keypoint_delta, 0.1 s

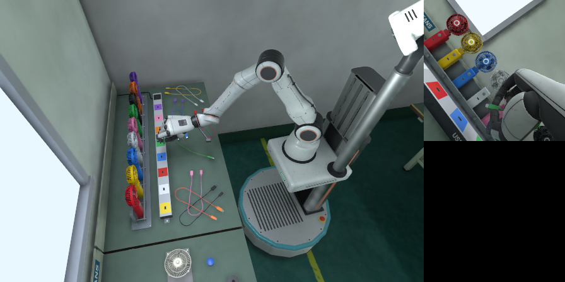R -269 1019 847, -69 73 1, -67 -62 -41, 0, tips 24 53 152, 27 80 156, 9 64 89, -14 61 79, -31 59 72. Base. Camera 1137, -1 77 64, 100 1 0

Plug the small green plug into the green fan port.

R492498502501498519499497525t502511496i501486492m500499500r500500500l501500500 B500500500
